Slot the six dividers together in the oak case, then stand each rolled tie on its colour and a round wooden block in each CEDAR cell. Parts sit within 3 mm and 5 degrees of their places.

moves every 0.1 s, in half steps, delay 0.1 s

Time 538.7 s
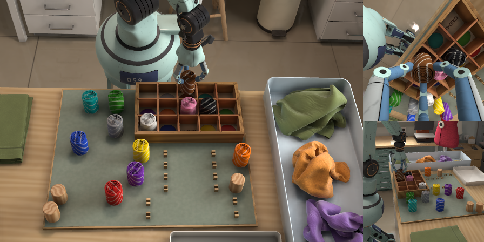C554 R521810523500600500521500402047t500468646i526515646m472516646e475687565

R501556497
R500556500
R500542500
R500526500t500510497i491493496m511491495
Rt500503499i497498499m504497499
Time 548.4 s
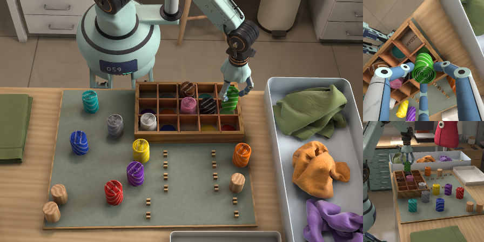C554 R556810507499600500537500407047t500470646i527516646m472516646e493706550

hold
hold
hold
R498522501
R499544503
R499556503
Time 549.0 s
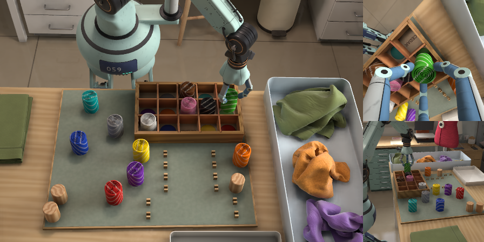C554 R556815507500600500537500407047t500470646i527516646m472516646e495707549

R500556500
R500542500
R500528500t500510497i488494496m513492495
Rt500503499i496498499m504497499
Rt500499500i501501500m499500500
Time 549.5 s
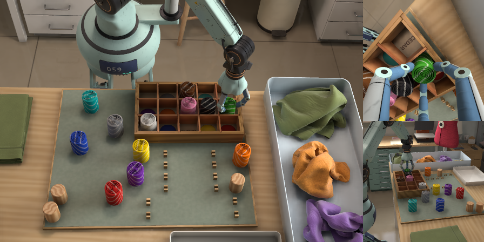C554 R556824507500600500537500407047t500469646i527516646m472516646e498710546

Rt500497500i503502500m497502500
Rt500496500i503502500m497502500
hold
Rm499500500
Rt500499500
Rt500499500i501500500
hold
Rt500499500
hold
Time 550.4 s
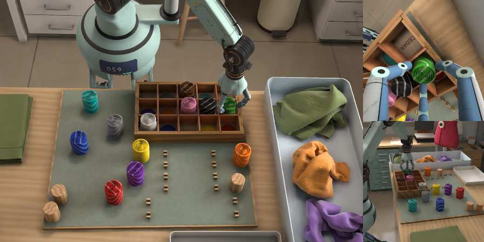C554 R556825507500600500537500407056t500464646i531518646m468518646e498710546

hold
R497484499
R494464496t500497500i503502500m497502500
R477452480502498499500
R456450462m498502500
R437462442501498502500
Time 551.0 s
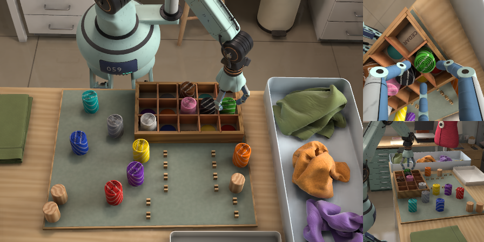C554 R553817504500600501538501407062t500461646i533519646m466519646e494708547

R424480434
R420492429500498500500
R420498429
R420500427498498501500
R418500428499496503500
